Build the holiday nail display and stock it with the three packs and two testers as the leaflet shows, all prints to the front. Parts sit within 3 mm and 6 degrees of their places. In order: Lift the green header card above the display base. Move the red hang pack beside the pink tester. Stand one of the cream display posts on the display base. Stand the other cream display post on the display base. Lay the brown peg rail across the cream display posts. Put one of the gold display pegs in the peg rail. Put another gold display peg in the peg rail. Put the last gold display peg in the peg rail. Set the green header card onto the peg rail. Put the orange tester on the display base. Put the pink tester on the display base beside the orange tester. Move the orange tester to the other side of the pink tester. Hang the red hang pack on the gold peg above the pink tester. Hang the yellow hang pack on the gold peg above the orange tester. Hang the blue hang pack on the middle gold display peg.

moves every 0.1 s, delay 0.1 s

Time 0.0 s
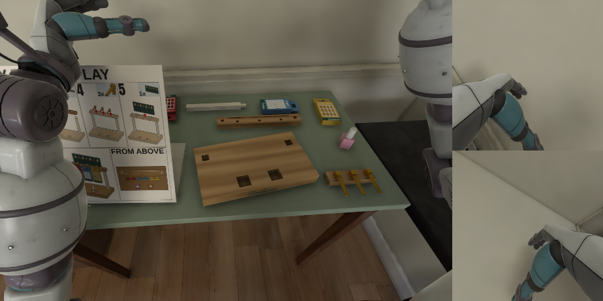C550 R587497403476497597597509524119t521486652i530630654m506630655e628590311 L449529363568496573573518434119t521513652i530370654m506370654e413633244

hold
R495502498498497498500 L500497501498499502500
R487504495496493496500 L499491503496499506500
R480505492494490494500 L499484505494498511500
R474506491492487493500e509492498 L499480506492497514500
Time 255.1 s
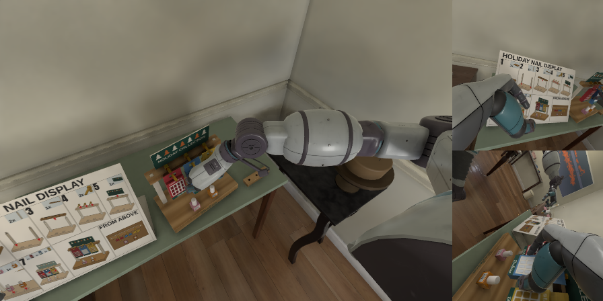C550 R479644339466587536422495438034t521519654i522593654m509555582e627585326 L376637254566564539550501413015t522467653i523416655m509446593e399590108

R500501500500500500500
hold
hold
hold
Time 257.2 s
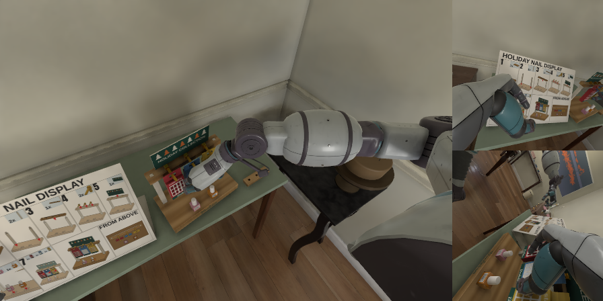C550 R479645339466587536422495438045t522513653i521603654m509554593e626585326 L376637254566564539550501413015t522467653i523416655m509446593e399590108

R505489495
R509481491
R512475486
R512475486
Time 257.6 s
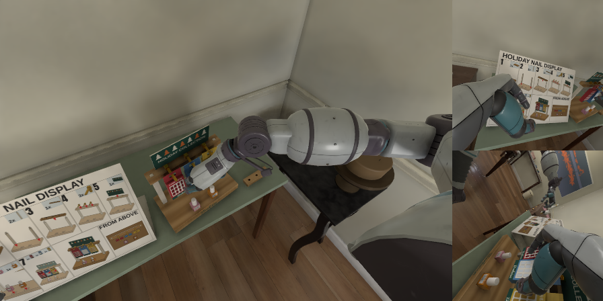C550 R481640336466587536422495438045t522513653i521603654m509554593e629582325 L376637254566564539550501413015t522467653i523416655m509446593e399590108

R509480489
R505488494500500500500
R502495498
R500499500
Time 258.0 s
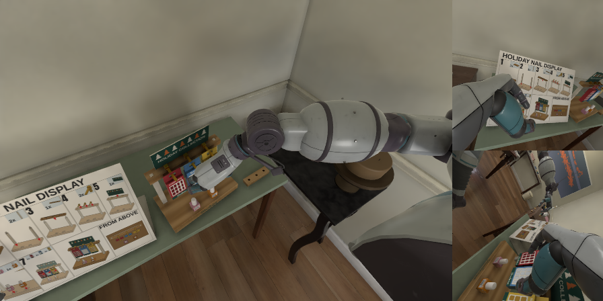C550 R485632332466587536422495438045t522513653i521603654m509554593e633578323 L376637254566564539550501413015t522467653i523416655m509446593e399590108

hold
hold
hold
hold
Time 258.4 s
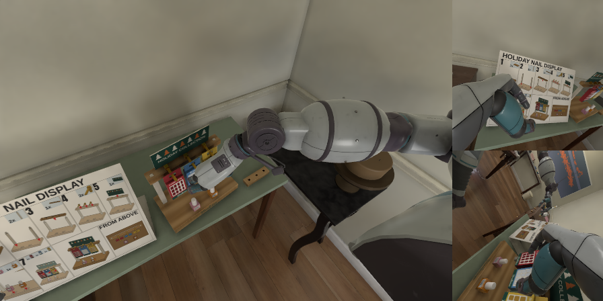C550 R485631332466587536422495438045t522513653i521603654m509554593e633577323 L376637254566564539550501413015t522467653i523416655m509446593e399590108

hold
hold
hold
hold
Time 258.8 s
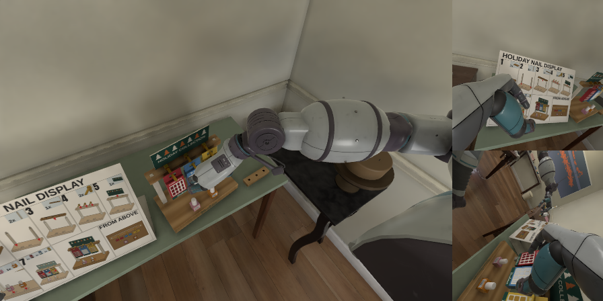C550 R485632332466587536422495438045t522513653i521603654m509554593e633577323 L376637254566564539550501413015t522467653i523416655m509446593e399590108

hold
hold
hold
hold
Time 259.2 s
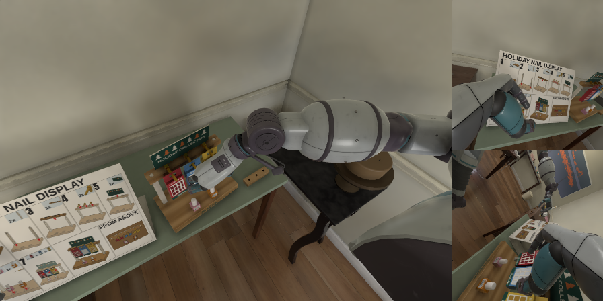C550 R485632332466587536422495438045t522513653i521603654m509554593e633577323 L376637254566564539550501413015t522467653i523416655m509446593e399590108

hold
hold
hold
R497489504503500502500
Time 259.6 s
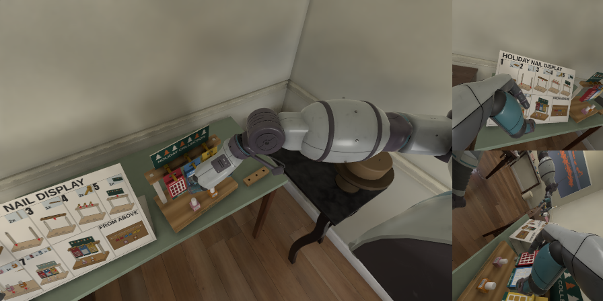C550 R485632332466587536422495438045t522513653i521603654m509554593e633577323 L376637254566564539550501413015t522467653i523416655m509446593e399590108

R495476508507500504500
R493466511510500506500
R491462513512500507500
R488464516512500507500
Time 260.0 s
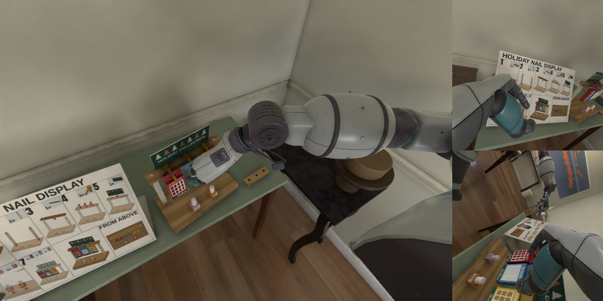C550 R483623335462582543422497438045t522513653i521603654m509554593e634575323 L376637254566564539550501413015t522467653i523416655m509446593e399590108

R487472518509500506500
R486486518505500504500
R487497517e490502510
R492502510
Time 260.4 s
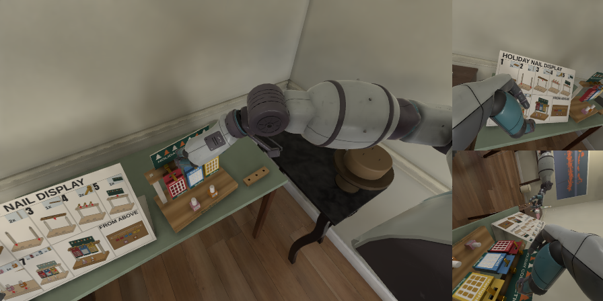C550 R477610343456572553422499437045t522513653i521603654m509554593e632575326 L376637254566564539550501413015t522467653i523416655m509446593e399590108

hold
hold
hold
R500500500
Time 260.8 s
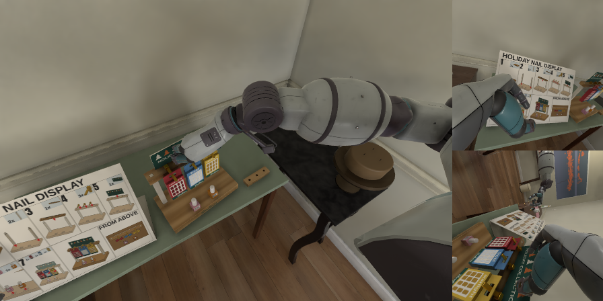C550 R475610345455572554422498437045t522513653i521603654m509554593e630574327 L376637254566564539550501413015t522467653i523416655m509446593e399589107

hold
hold
hold
R507507492500500501500t500502500i500498500
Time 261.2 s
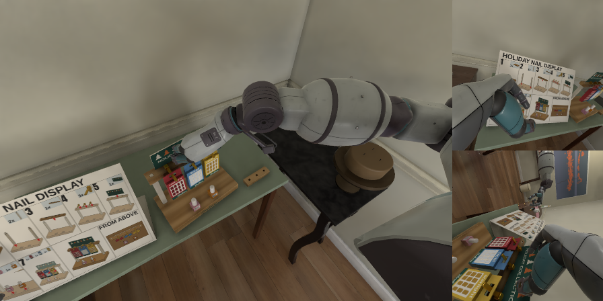C550 R475610345455572554422498437045t522513653i521603654m509554593e630574327 L376637254566564539550501413015t522467653i523416655m509446593e399589107

R514514484499501502500t500505500i500494500
R520521477498502503500t499509500i500491500
R521524475498502503500t499511500i500490500
R511524487499501502500t500511500i501489500
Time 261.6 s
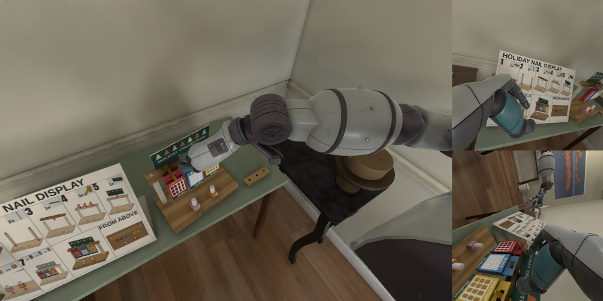C550 R480616339455571553421496439038t522517653i521597654m509554593e636574322 L376637254566564539550501413015t522467653i523416655m509446593e399590107

R498521502t500510500i501489500
R491517511499500501500t500509500i501489500
R490512512t500510500i501494500
R494505508500500500500t500503500i500496500
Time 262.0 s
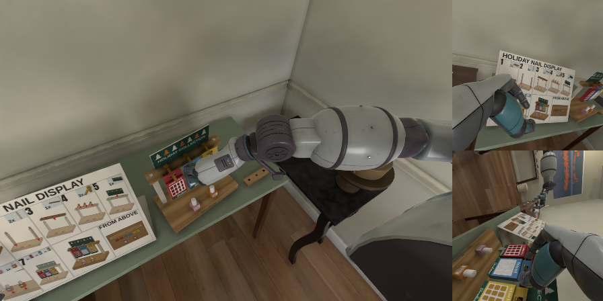C550 R482625338453571553421493440018t521530653i523584655m509554593e638577318 L376637254566564539550501413015t522467653i523416655m509446593e399589107

R499501502t500504500i500497500
Rt500501500i500499500
Rt501505499i501496499m500500497
Rt500502500i500499500m499500500
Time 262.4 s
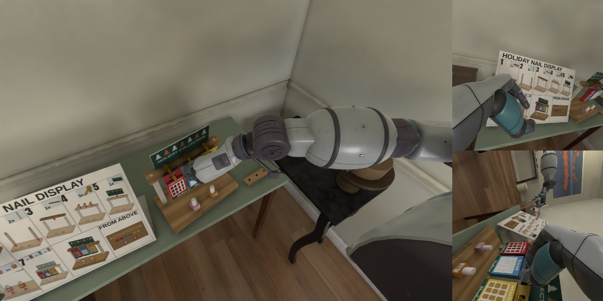C550 R480626340453571553421493439011t521535654i523579655m509554593e637578319 L376637254566564539550501413015t522467653i523416655m509446593e399590107

Rt500503499i500498500
Rt499500500i500502501m500500502
Rt500502500i500499500
Rt500499500i500501500
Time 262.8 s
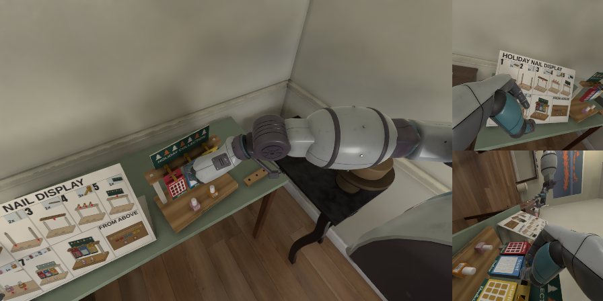C550 R480626340453571553421493440007t521538653i524578655m508554593e637578319 L376637254566564539550501413015t522467653i523416655m509446593e399590107

R499500501t500499500
R497500502
R497500503
R497499503
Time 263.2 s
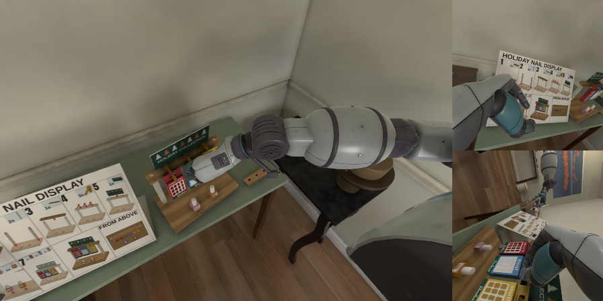C550 R479626340453571553421493439008t521538653i524579655m509554593e636579320 L376637254566564539550501413015t522467653i523416655m509446593e399590107

R498499503
R498500503
hold
hold
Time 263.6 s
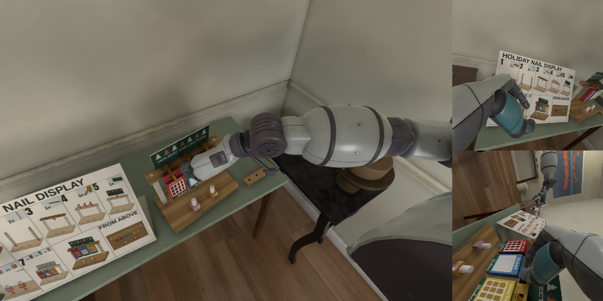C550 R479626342453571553421493439008t521538653i524579655m509554593e635579321 L376637254566564539550501413015t522467653i523416655m509446593e399589107

Rt500504499i500497499m500500498
Rt500500501i499500500m499500500
Rt500502500i500499500m500500499
Rt500502500i500498500m500500497
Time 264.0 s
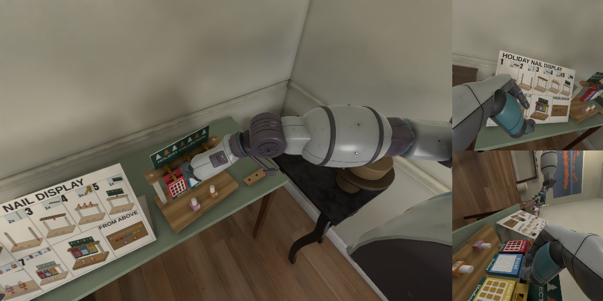C550 R479626341453571553421493440007t521539653i523578654m508554592e635579321 L376637254566564539550501413015t522467653i523416655m509446593e399589107

Rt501504499i501496499m500500496
Rt500498500i500501500m500500502
Rm500500503
hold
